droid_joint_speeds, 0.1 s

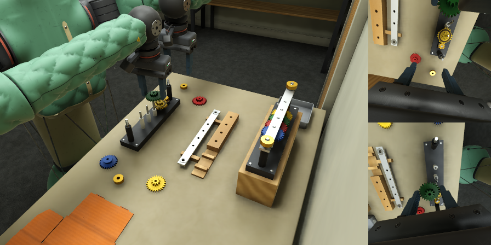R joints 101 23 -86 120 103 -92 -16, 549 85 129, 0 0 -100, -91 -41 0, 50. L joints 108 60 -90 136 106 -94 2, 518 223 141, 0 0 -100, -96 -28 0, 64. Torso joints 466. Camera 1105 -322 606, -55 52 -66, 71 70 -5

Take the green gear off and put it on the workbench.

[-0.13, 0.19, -0.04, -0.21, -0.19, 0.01, -0.90, 0.63, -0.01, -0.47, 0.04, 0.03, 0.04, 0.13, 0.48, 0.41, -0.006]
